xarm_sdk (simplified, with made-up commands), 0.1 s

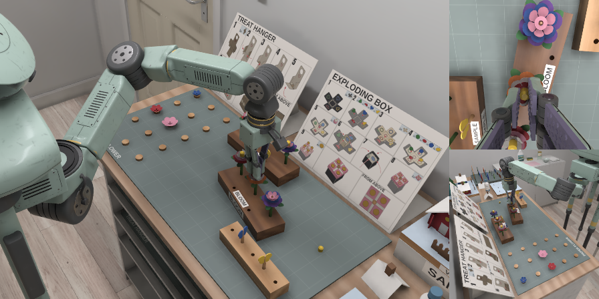R 667 -142 132, 0 0 -100, -100 -2 0, 9. Base. Camera 78 -826 955, 44 62 -65, 82 -57 1
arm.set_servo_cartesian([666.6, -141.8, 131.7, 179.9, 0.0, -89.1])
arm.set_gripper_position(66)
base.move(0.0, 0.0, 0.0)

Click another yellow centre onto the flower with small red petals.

arm.set_servo_cartesian([667.2, -141.0, 121.8, 180.0, 0.0, -89.1])
arm.set_gripper_position(3)
base.move(-0.2, 0.2, 0.0)
